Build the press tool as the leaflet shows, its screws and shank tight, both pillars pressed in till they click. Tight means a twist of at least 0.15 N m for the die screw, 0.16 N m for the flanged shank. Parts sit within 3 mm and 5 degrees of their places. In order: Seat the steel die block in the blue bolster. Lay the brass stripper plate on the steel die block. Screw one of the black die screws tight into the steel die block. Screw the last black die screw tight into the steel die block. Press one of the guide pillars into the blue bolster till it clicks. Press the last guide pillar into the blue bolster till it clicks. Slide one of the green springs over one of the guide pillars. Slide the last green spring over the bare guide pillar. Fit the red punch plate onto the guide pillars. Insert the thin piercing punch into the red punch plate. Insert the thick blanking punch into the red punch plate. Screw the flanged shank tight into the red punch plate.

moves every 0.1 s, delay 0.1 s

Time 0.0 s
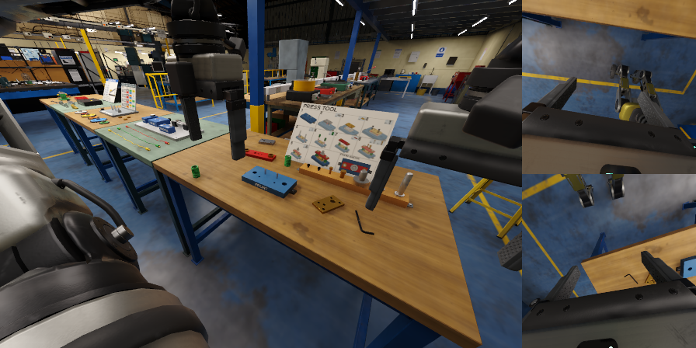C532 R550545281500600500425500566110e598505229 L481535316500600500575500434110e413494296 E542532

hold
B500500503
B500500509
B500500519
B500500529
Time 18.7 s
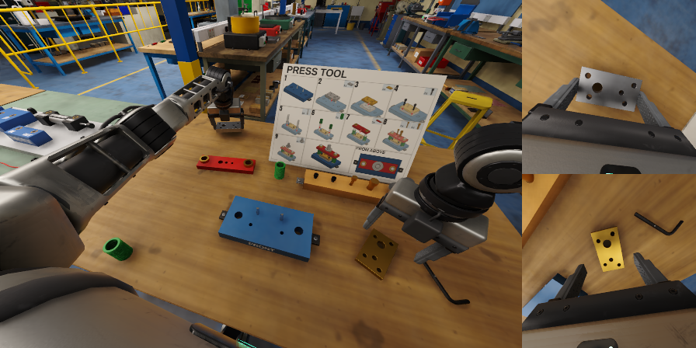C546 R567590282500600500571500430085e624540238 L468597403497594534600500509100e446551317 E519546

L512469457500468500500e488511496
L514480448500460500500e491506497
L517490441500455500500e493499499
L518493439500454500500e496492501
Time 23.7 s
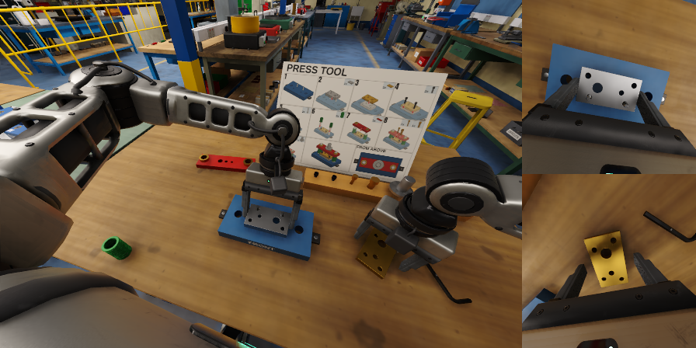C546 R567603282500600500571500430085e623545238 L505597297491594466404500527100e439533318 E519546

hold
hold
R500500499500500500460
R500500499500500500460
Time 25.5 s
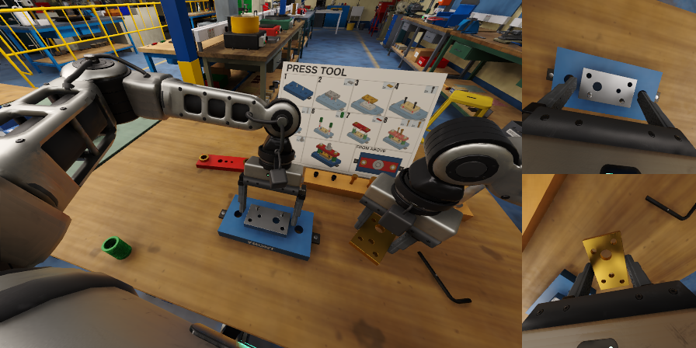C546 R556587285500600500565500424055e620541246 L504591297491594468404500527110e438531318 E519546

R436490516500527500500e454496553 L465480533506500498500
R435492516501533500500e448495548 L459491538508500498500
R435493516501539501500e446493541 L457498541508500498500
R437494515501542501500 L457500541508500498500
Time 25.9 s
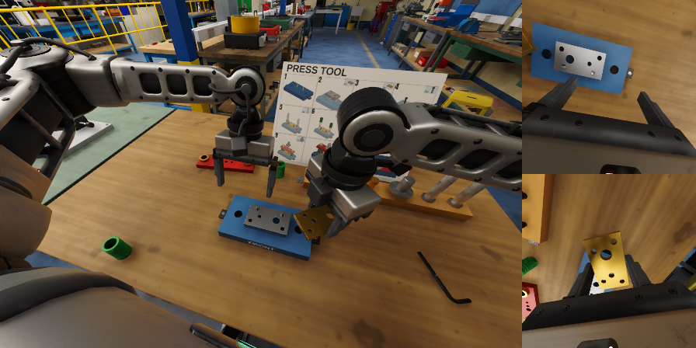C546 R529584291501600500529500404055e600538269 L489584312494597477404501527110e423526314 E519546

R444501514500539501500 L457501541508500499500
R454508511500533501500 L457500541508500498500
R472512507500521500500 L457500541508500498500
R488512503500509500500 L458500540508500498500
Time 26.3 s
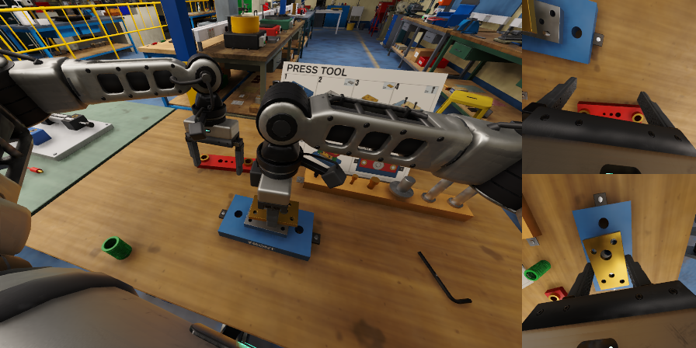C546 R506586296501600499475500403055e576538281 L468584332498599489404501527110e406528304 E519546

R497508502 L462500537508500499500
R500504501501501501500 L467500532507500499500e486500488
L477500522505500499500e491499492
R501500500500500500500 L486500513503500499500e495498495
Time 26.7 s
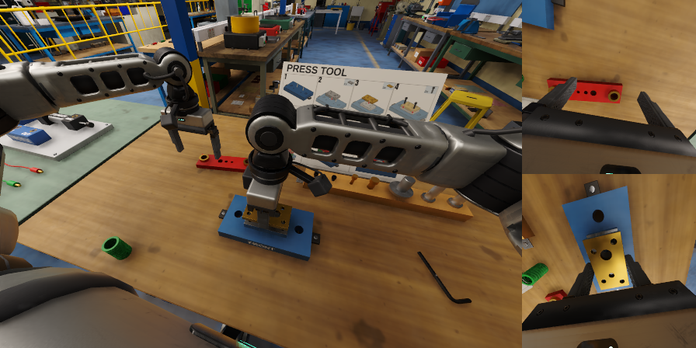C546 R505589297500600500473500404055e575540281 L454584345500600499404500527110e399529299 E519546

L494500506e498500498
hold
hold
hold
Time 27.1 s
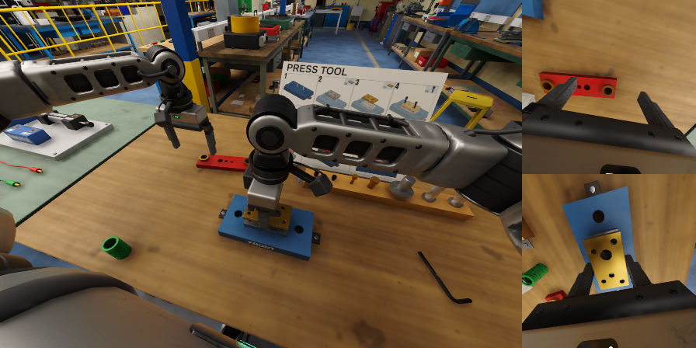C546 R505588297500600500473500404055e575540281 L452583347500600500404500527110e399528298 E519546

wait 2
R500504500 Le500495500
R500508500
R500508500
R500507500
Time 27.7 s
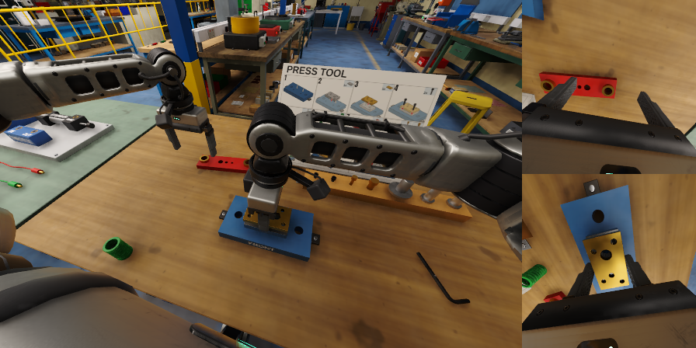C546 R505591297500600500473500404055e575541281 L453585347500600500404500527110e399528298 E519546

R500505500
R500505500
R500503500
hold
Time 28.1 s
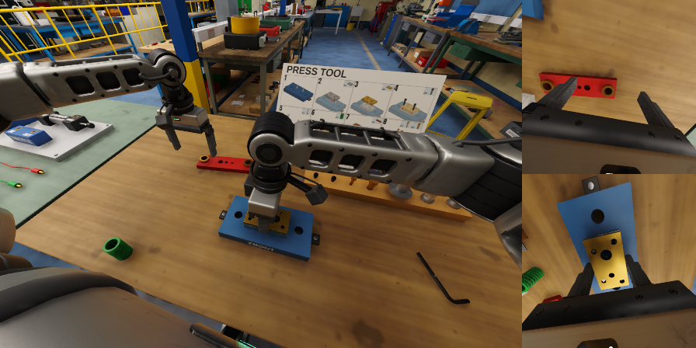C546 R505594297500600500473500404055e575543281 L453585346500600500404500527110e399528298 E519546

hold
R500501500500500500516 L513500498500498500460
R500499500 L527499496500495500460
R501488500 L543497494500492500460
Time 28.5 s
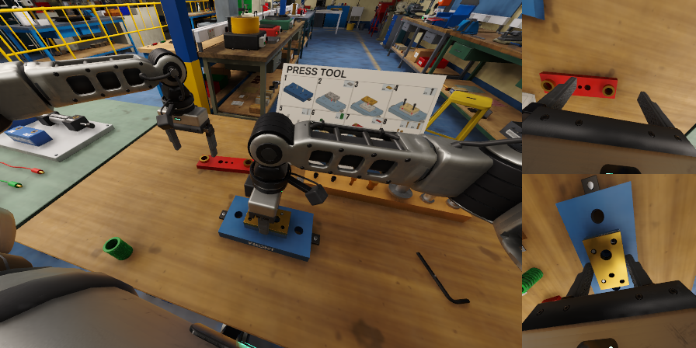C546 R505595297500600500473499404071e576543281 L456585346500600500403500525089e402528301 E519546

R504476499 L552497492500490500461
R521473496 L557497491500489500500
R540476492 L559496491500489500500
R553486490 L560496491500489500500
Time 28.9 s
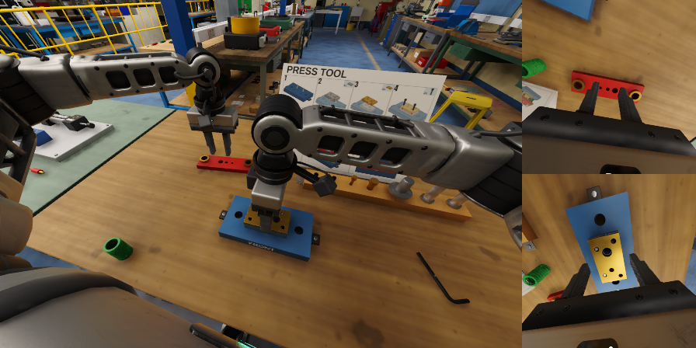C546 R511586296500600500473500404071e584538278 L478583343500600500401500510035e417526311 E519546

R557495489 L559497491500488500500e548493518
R558500489 L559497491500488500500
R559502489 L559496491501489500500
R559502488e544499458 L559496491500489499500
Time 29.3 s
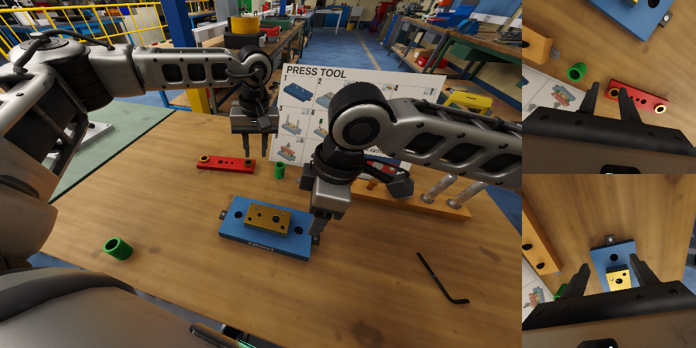C546 R532583292499600500473500404071e600539269 L500582340499600500400499495035e433524317 E519546

R559502488e540497454 L559497491500489499500
R559502489 L559499491500489499500
R558502489 L556502491501489500500
R554502490 L546507493501491500500
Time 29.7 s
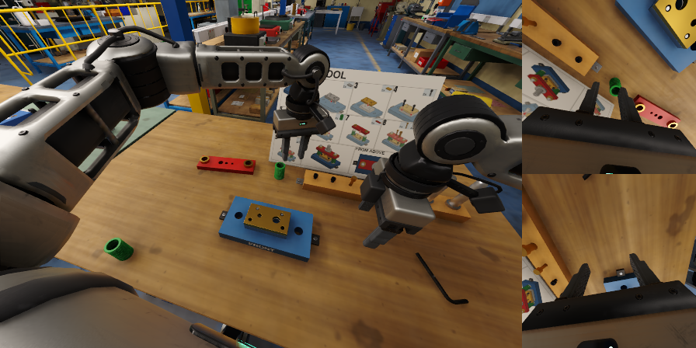C546 R561585287499600500473500404071e621539244 L529582335500600500403500477035e462524318 E519546

R546502491 L533512495500494499500
R532501494 L518513498500496499500
R519500496 L507510500
R508500498 L501506500
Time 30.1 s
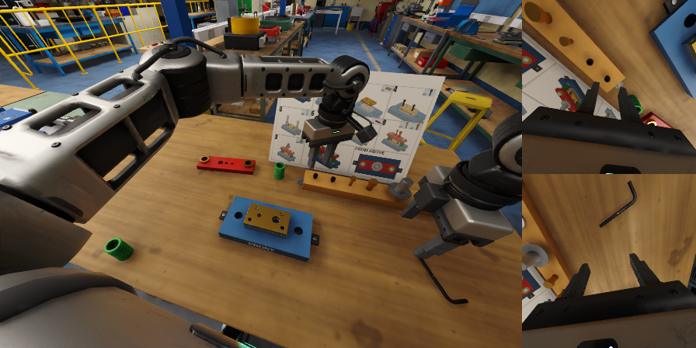C546 R578585284499600500473500404071e627539230 L541586334500600500405500468035e471527316 E519546

L500504500
hold
hold
R500500500 L500500500
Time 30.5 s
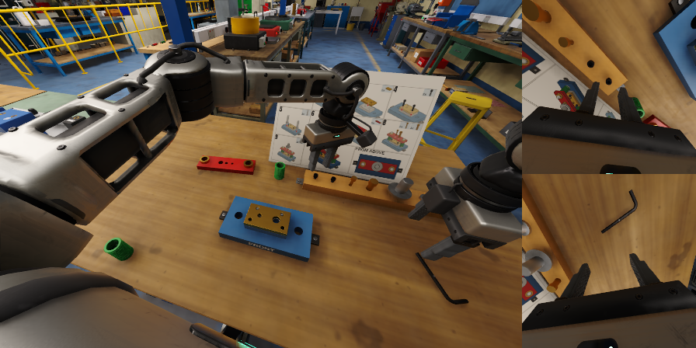C546 R579585283500600500473500404071e627539230 L541588334500600500405500468035e472528316 E519546

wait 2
L500512500
L500523500
L500523500
L501516500
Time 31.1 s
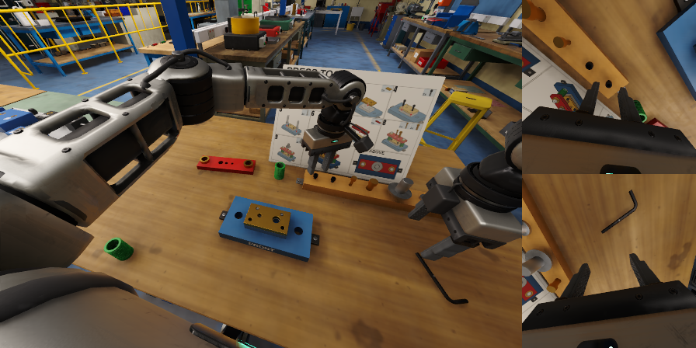C546 R579585283500600500473500404071e627539230 L541593334500600500405500469035e472530316 E519546

R500500500 L500508500
hold
hold
L500500500500500500465
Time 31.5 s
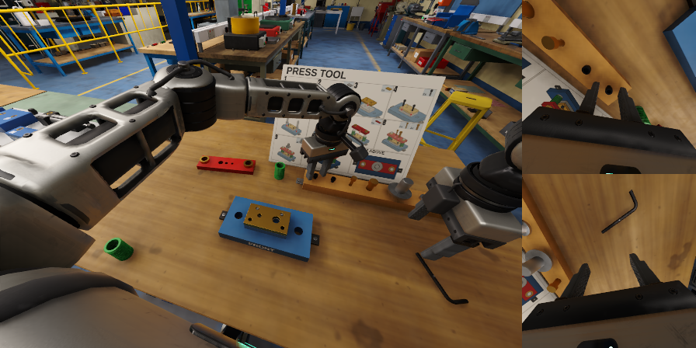C546 R579585283500600500473500404071e627539230 L541597334500600500405500469035e472533316 E519546

hold
hold
hold
hold
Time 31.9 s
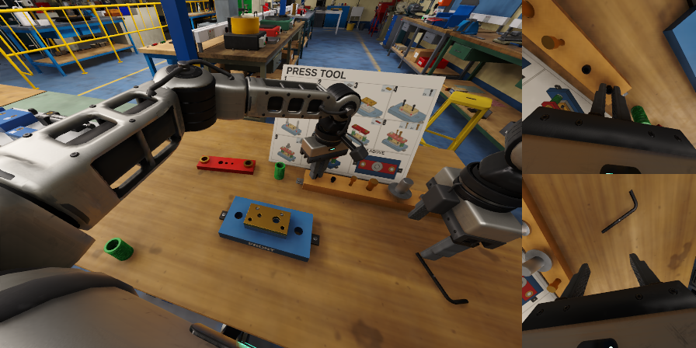C546 R579585283500600500473500404071e627539230 L541597334500600500405500469012e472533316 E519546

hold
L500486500
L500471500
L498454498500499500500
L493446494500497500500
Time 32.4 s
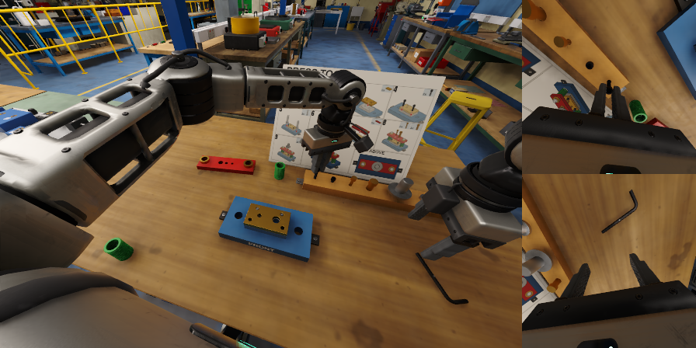C546 R579585283500600500473500404071e627539230 L541586333500600500405500468012e471527316 E519546

L481451485500490500500
L468464475500484500500
L458482466499480500500
L453497462499478500500
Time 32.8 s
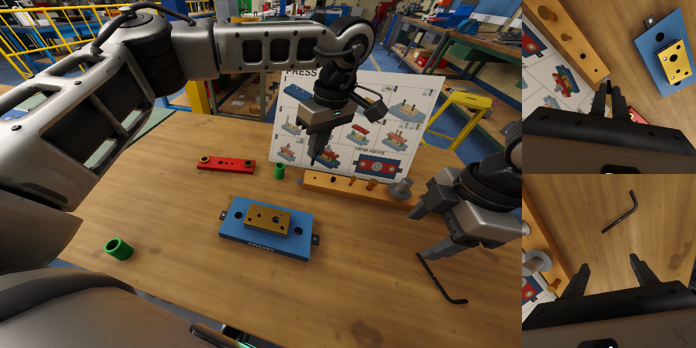C546 R579585283500600500473500404071e627539230 L529570324501600501414501450012e457517317 E519546

L451505460499480501500
L450506460499484501500
L450507460499490501500e454498494
L452509461499494500500e457499491
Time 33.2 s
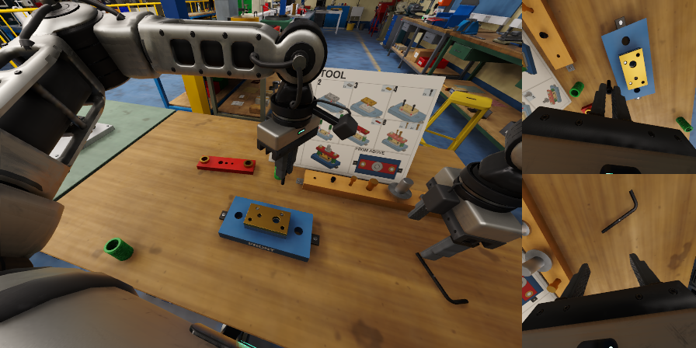C546 R579585283500600500473500404071e627539230 L511571309500600501427501432012e441516317 E519546

L460514468
L471519476
L484519486
L493514494
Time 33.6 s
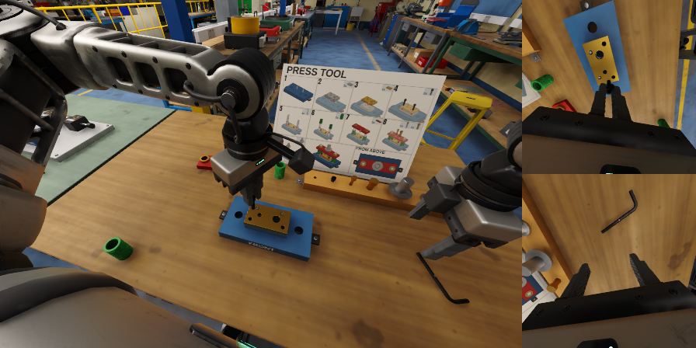C546 R579585283500600500473500404071e627538230 L496577297501600501429501429012e426517314 E519546

L499508499
L500504500
L500502500
L500501500
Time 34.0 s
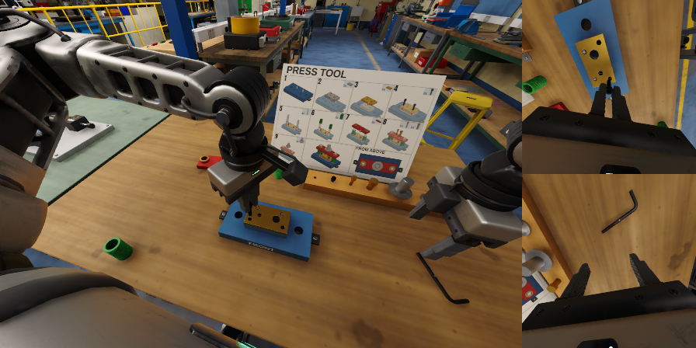C546 R579585283500600500473500404071e627538230 L495580296500600500429500429012e425519314 E519546

hold
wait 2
L499506500500500501500
L499511499
L499511499500500501500
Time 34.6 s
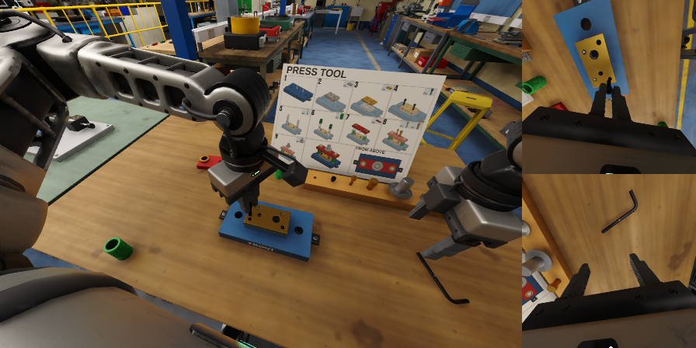C546 R579585283500600500473500404071e627538230 L495582296499600500429500429012e426521314 E519546

L500509500
L500513500
L500518500
L500517500
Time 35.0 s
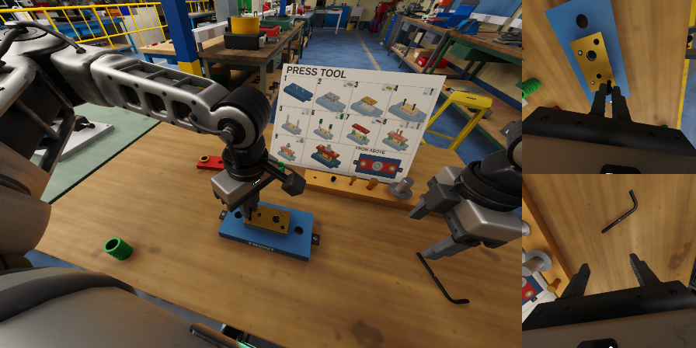C546 R579585283500600500473500404071e627538230 L495586296499600500429499429012e426522315 E519546

L500512500500504500500
L500506500500525500500
L500502500500548500500e500500500
L500502500500559500500
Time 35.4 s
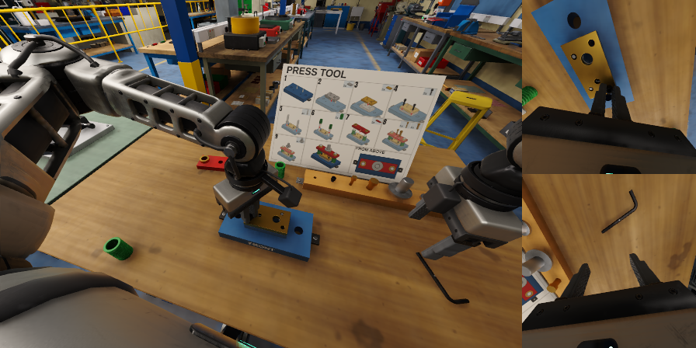C546 R579585283500600500473500404071e627538230 L495591296499600501420499440012e427525315 E519546

L500502499500561500500
L500501499500562501500e501498500
Re500498500 L500501499499562501500
L499501499499562501500
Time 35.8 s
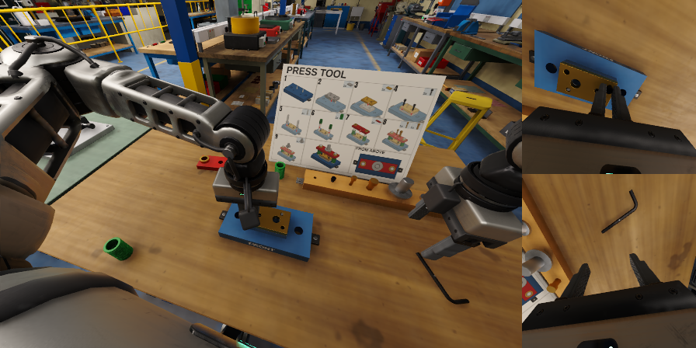C546 R579585283500600500473500404071e627538230 L495591296500600501403499523012e427525315 E519546

L499501500500562500500
L499501500500561500500
L499501500500561501500
L499501500500561501500
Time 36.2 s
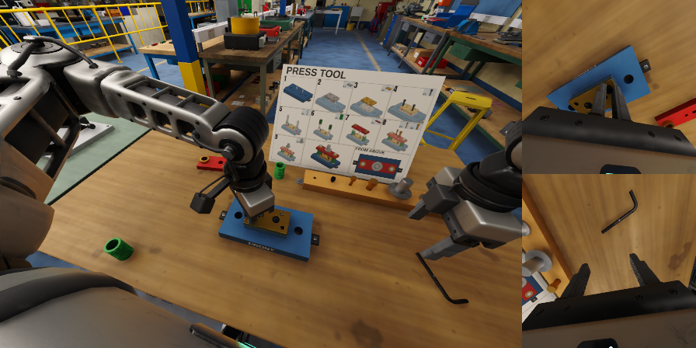C546 R579585283500600500473500404071e627538230 L495592296501600501468499595012e426526315 E519546

L499501500500561501500e498499500
L499501500500561500500
L499501501500561501500
L499501501500561501500e501498500
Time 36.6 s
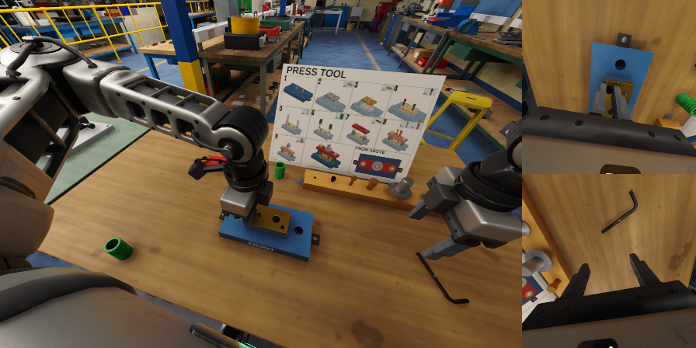C546 R579585283500600500473500404071e627538230 L495591296501600500544499590012e426526315 E519546

L499501501500561501500
L499501501500562500500
L499501501500562500500
L499501501500561501500
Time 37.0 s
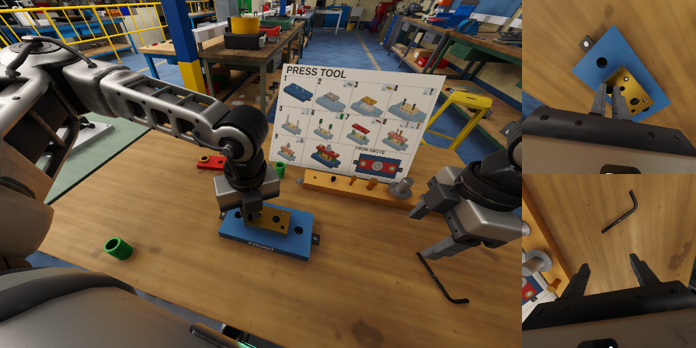C546 R579585283500600500473500404071e627538230 L495591296501600499598499521012e426526315 E519546

L500501501500561501500e502499501
L500501501500561500500
L500501501500561500500
L500501501500561500500e503499500
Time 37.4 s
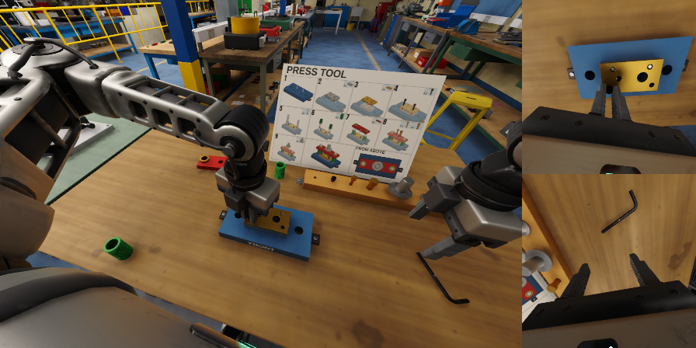C546 R579585283500600500473500404071e627538230 L495591296500600499577499437012e426526315 E519546

L500501501500557500500
L501501501500537500500
hold
hold
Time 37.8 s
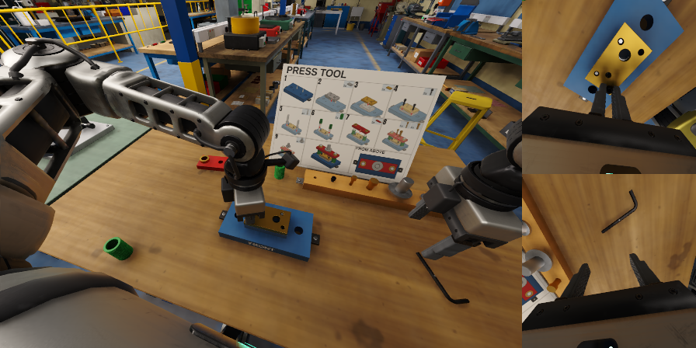C546 R579585283500600500473500404071e627538230 L495591296499600499513499401012e426526315 E519546

L501500500500500500500
L501500500500500500510
L501500501500498500500
L500499501501492499500
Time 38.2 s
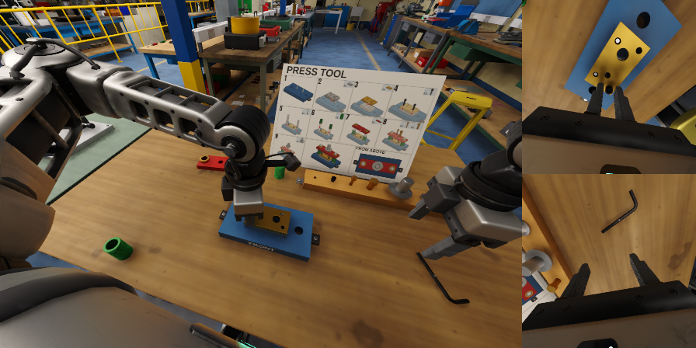C546 R579585283500600500473500404071e627538230 L495591296499600499511499401022e427526315 E519546

L500499500501472499500
L500499500500452500500
L500500500500442500500e500498500
L500500500500440500500
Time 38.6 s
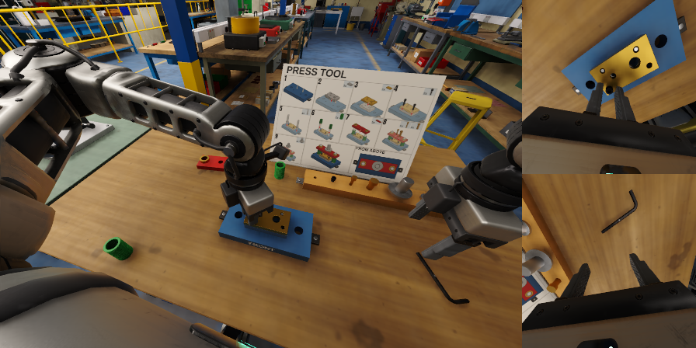C546 R579585283500600500473500404071e627538230 L495591296500600500566500424022e426526315 E519546

L500500500500440500500
L500500500500440500500e500498500
L500500500501439500500
L500500500501439500500
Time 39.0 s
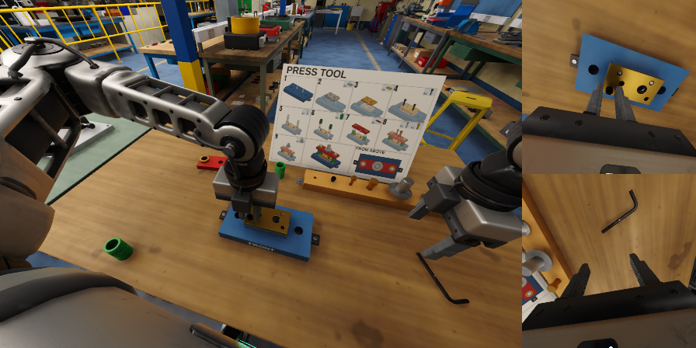C546 R579585283500600500473500404071e627538230 L495591296499600500600501503022e427526315 E519546

L500500500500440500500
L500500500500440499500e500497499
L500500500500440500500
L500499500500440500500
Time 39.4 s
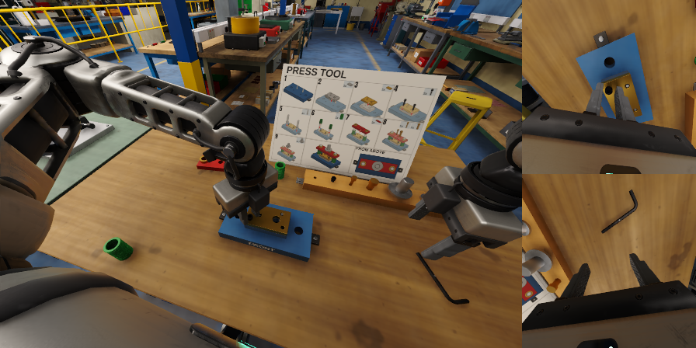C546 R579585283500600500473500404071e627538230 L495591296500600500569500572022e426525315 E519546

L500500500500440500500
L500500500500440500500
L500500500501440500500e501496500
L500500500501440500500
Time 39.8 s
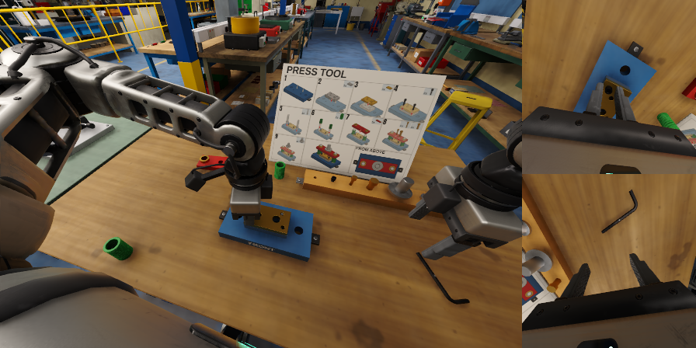C546 R579585283500600500473500404071e627538230 L495591296499600500477500597022e427525315 E519546

L500500500500440500500
L500500500500439500500
L500500500500439500500e499498500
L500500500501440500500
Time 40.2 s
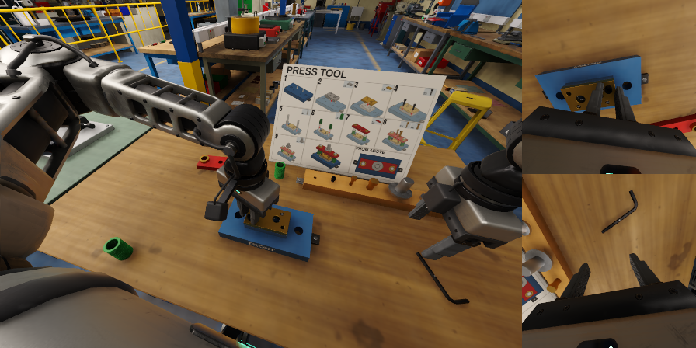C546 R579585283500600500473500404071e627538230 L495591296499600500416500554022e427525315 E519546

L500500500501440500500
L500500500500440500500
L500500500500440500500e500498500
L500500500500443500478
